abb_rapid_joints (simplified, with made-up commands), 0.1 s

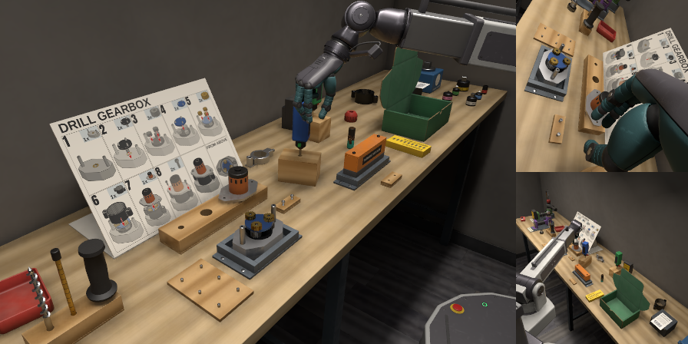R joints -11 99 112 22 -68 -37, 692 203 226, 0 1 -100, 70 71 1, 25, tips 15 28 122, 24 67 123, 6 67 123, -9 31 78, -18 32 71. Torso joints 693. Base. Camera 525 1118 575, 28 -83 -48, -95 -31 -1
MoveAbsJ [-10.7,98.9,112.0,22.3,-68.2,-37.0], v10, fine, tool0;
g_MoveTo 24.6;
Set_thumb [15.0,27.7,122.0];
Set_index [23.9,67.3,123.2];
Set_middle [5.8,67.2,123.0];
Set_ring [-8.7,31.2,78.5];
Set_little [-18.3,32.0,70.5];
Set_torso [693.1];
Set_base [0.0,0.0,0.0];

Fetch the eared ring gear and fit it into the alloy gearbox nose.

g_MoveTo 24.5;
Set_thumb [14.9,26.9,122.1];
Set_index [23.9,67.2,123.2];
Set_middle [5.8,67.2,122.9];
Set_ring [-8.7,30.9,78.2];
Set_little [-17.8,32.8,70.4];
Set_base [-20.1,-53.8,0.0];
